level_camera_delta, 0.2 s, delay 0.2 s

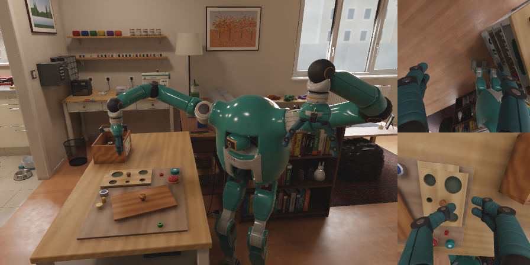R -401 525 1189, -2 100 2, -28 -2 96, 28, tips 0 -23 146, 12 22 147, -12 22 147. L 350 327 756, 0 100 0, -87 0 49, 126, tips 0 75 145, 12 -74 147, -12 -74 147. Base. Camera 662, 0 34 94, 100 1 0

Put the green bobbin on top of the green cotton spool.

R567513394500508499501t500500500i500501500m500500500 L500500500
